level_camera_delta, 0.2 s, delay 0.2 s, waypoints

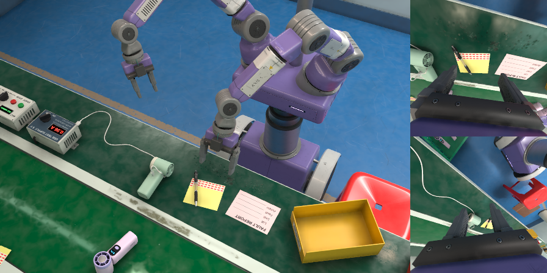R -241 1051 1069, 20 95 -24, 91 -9 40, 50. L -3 1130 804, -16 93 -32, 88 -1 -48, 94. Camera 1983, -3 77 63, 100 4 0

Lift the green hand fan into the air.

R489490470489469498489 L412512534489500506500
